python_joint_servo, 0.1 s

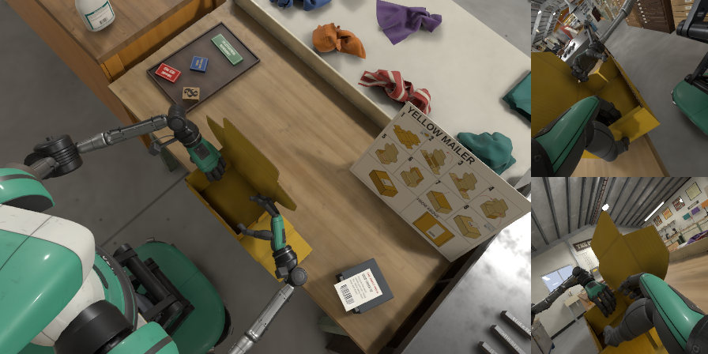R joints 11 22 -12 79 122 -67 -32, 440 -80 103, -30 94 -17, 87 34 37, 70, tips 17 6 123, 21 91 125, 4 91 125, -12 91 122, -19 83 109. L joints 31 32 -33 93 74 -81 -60, 447 115 41, 1 -1 -100, 0 100 -1, 26, tips 15 -28 123, 21 -68 124, 4 -69 124, -12 -71 122, -27 -73 109. Torso joints 310. Base. Camera 243 -272 1183, 27 21 -94, 71 -70 5
right.servo_j([0.198, 0.391, -0.208, 1.386, 2.126, -1.176, -0.564])
right.gripper.move(0.070)
right.move_thumb(0.017, 0.006, 0.123)
right.move_index(0.021, 0.091, 0.125)
right.move_middle(0.004, 0.091, 0.125)
right.move_ring(-0.012, 0.091, 0.122)
right.move_little(-0.019, 0.083, 0.109)
left.servo_j([0.545, 0.564, -0.568, 1.624, 1.286, -1.411, -1.051])
left.gripper.move(0.026)
left.move_thumb(0.015, -0.028, 0.123)
left.move_index(0.021, -0.068, 0.124)
left.move_middle(0.004, -0.069, 0.124)
left.move_ring(-0.012, -0.071, 0.122)
left.move_little(-0.027, -0.073, 0.109)
torso.move(0.310)
base.move(0.000, 0.000, 0.000)

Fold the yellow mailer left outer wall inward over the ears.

right.servo_j([0.202, 0.375, -0.210, 1.332, 2.134, -1.197, -0.587])
right.gripper.move(0.081)
right.move_thumb(0.001, -0.005, 0.119)
right.move_index(0.021, 0.090, 0.125)
right.move_ring(-0.012, 0.090, 0.122)
right.move_little(-0.027, 0.081, 0.110)
left.servo_j([0.560, 0.554, -0.590, 1.609, 1.262, -1.415, -1.040])
left.gripper.move(0.005)
left.move_thumb(0.018, -0.058, 0.112)
left.move_index(0.021, -0.054, 0.120)
left.move_middle(0.004, -0.060, 0.122)
left.move_ring(-0.012, -0.069, 0.122)
left.move_little(-0.027, -0.071, 0.109)
